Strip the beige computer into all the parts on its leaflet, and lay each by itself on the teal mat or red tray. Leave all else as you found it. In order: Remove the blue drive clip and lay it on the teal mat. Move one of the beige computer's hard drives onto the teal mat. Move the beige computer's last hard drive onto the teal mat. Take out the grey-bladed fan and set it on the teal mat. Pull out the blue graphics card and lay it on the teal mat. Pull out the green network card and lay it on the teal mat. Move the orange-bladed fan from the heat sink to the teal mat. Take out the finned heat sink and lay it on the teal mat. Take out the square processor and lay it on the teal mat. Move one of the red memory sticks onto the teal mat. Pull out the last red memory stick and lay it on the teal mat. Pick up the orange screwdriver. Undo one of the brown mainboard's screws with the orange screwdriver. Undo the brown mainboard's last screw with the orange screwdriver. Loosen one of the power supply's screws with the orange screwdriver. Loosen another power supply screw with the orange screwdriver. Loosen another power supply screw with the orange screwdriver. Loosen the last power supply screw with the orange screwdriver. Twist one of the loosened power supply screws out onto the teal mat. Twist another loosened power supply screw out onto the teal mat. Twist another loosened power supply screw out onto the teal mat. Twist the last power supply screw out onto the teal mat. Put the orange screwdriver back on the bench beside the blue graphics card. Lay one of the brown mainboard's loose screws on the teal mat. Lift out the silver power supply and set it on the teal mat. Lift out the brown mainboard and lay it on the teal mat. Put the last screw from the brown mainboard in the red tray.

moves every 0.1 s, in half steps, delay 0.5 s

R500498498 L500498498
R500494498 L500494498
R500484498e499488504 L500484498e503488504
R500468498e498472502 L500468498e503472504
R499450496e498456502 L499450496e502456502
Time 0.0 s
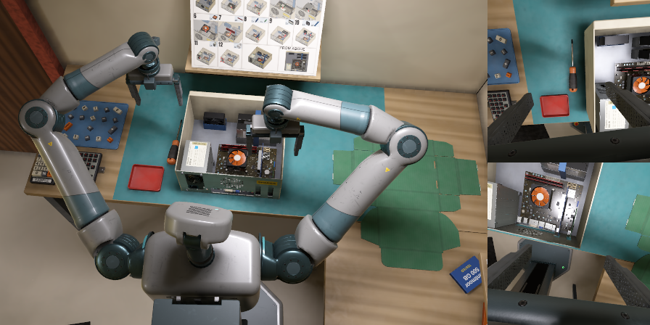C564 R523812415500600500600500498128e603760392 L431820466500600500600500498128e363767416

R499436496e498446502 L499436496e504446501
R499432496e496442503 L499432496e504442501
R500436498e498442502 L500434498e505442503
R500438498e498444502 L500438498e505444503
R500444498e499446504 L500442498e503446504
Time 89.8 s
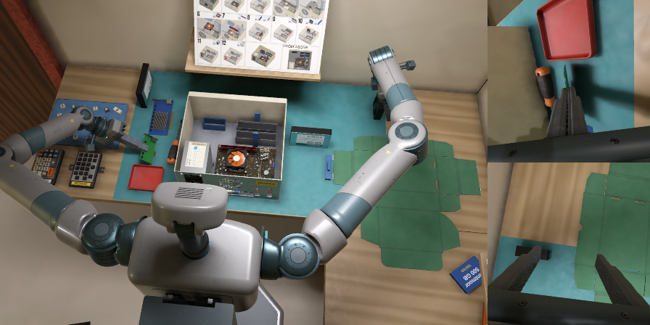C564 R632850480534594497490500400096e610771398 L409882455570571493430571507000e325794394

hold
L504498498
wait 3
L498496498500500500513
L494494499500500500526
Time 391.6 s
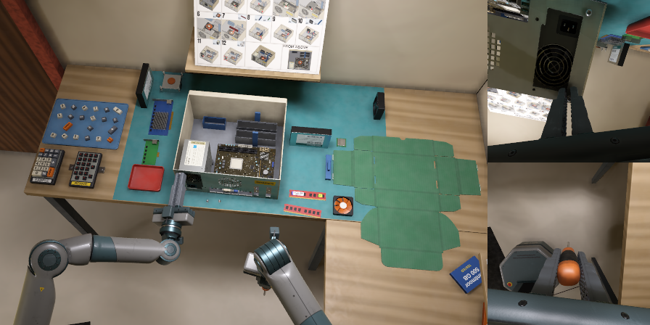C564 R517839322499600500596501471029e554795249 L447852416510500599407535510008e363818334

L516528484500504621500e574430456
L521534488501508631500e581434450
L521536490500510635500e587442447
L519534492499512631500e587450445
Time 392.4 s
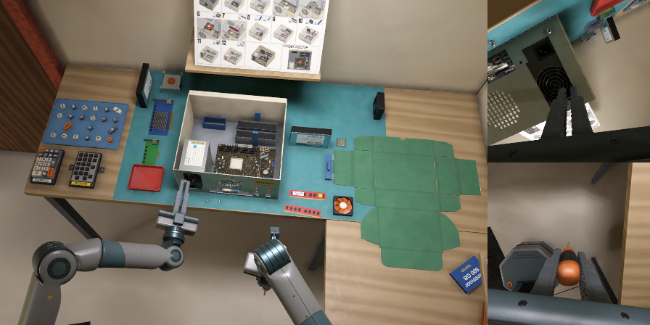C564 R517839322499600500596501471029e554795249 L451858411511507599409461513008e373806327

L515536490500522623500e509526509
L515536490500526623500e496532519
L511538491501528625500e494536521
L505540493501532625500e492534521
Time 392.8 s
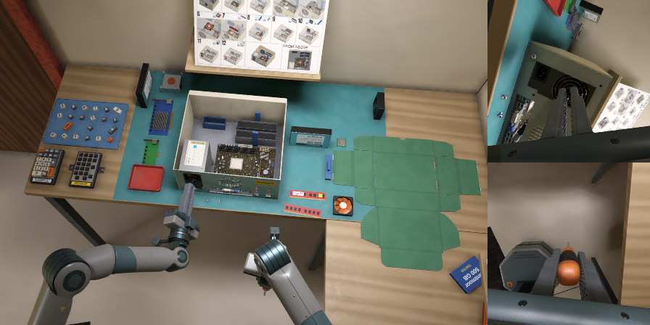C564 R517839322499600500596501471029e554794249 L455863410511515598457412518008e385799319

L502542496503534626500e499526512
L500542496503536624500e495528515
L498542496503538624500e490540523
L498544496500538619500e492534519
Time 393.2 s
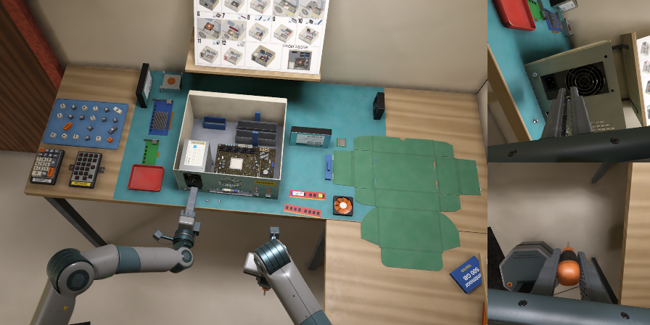C564 R517839322499600500596501471029e554795249 L457869409510522597524405519008e387802320

L498542496500534602500e494536519
L498538496500528580500e494538519
L498532496501518550500e490542521
L498526498e490542519
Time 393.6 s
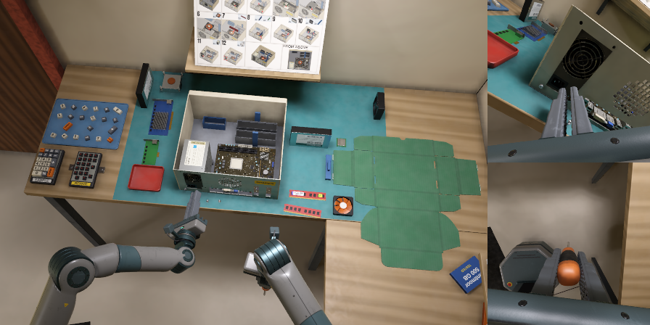C564 R517839322499600500596501471029e554795249 L458876408511528595581442508008e386805323

L498516498e495530513
Le501518506
L498500498
hold
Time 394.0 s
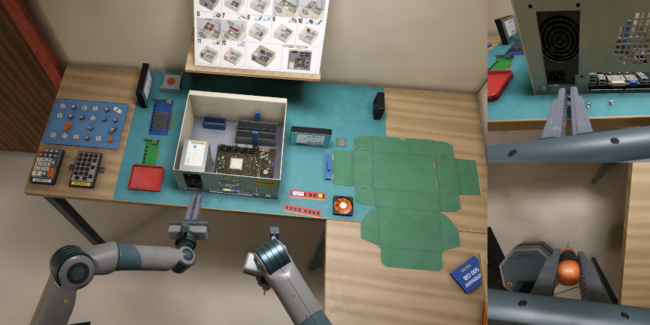C564 R517839322499600500596501471029e554794249 L458883408510534593599492492008e384810325

hold
L498498498500500500510
hold
hold
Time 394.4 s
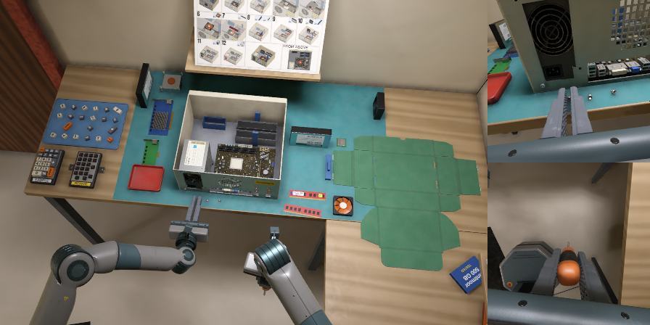C564 R517839322499600500596501471029e554795249 L458886408511535593599499489008e382815328

hold
hold
hold
L497484486e490504505
L493472475503502506496e481502508
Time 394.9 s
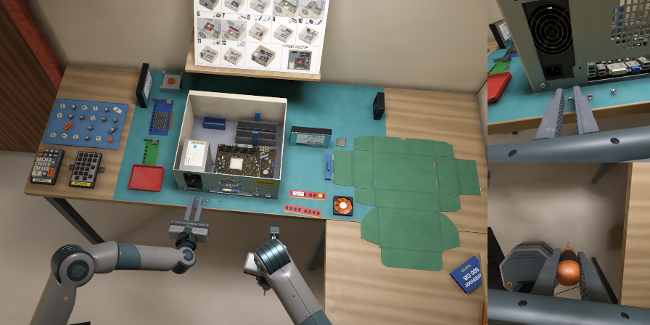C564 R517839322499600500596501471029e554795249 L458886408511535593599500489018e382815328

L489462473510508523500e488490501
L482460482520514542500e501478492
L474464499528518561500e503486494
L467476511534520575500e496504502
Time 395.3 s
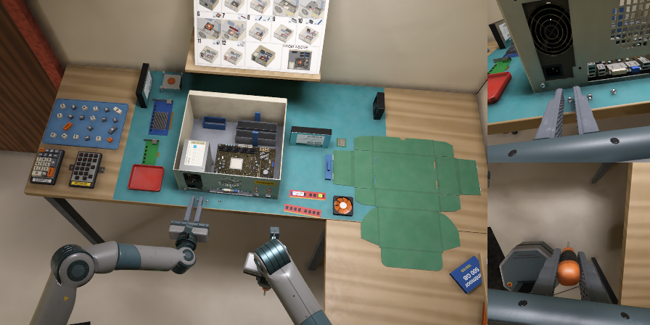C564 R517839322499600500596501471029e554795249 L458886408511535593599500489018e382815328

L460492520537520583500e495524511
L460504522537518583500e493536515
L464512518534514575500e505536512
L469516513529508563500e507536509
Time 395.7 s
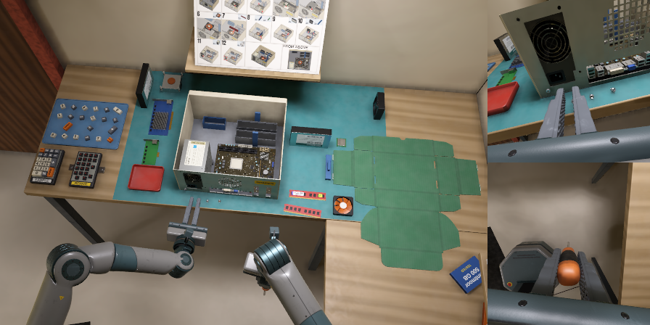C564 R517839322499600500596501471029e554795249 L457881405511530595598514485014e380813328

L481510506520504542500e507530507
L488504501510502523500e505522506
Le502508502
hold
